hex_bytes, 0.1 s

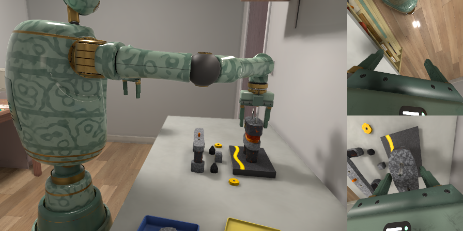R 301 262 865, 0 100 0, 99 0 -15, 75. L -218 239 1285, 0 100 0, -67 0 74, 110. Base. Camera 422, 1 26 96, 100 -2 0

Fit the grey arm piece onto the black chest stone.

8068057A480080080051A800800800800800800000800800800
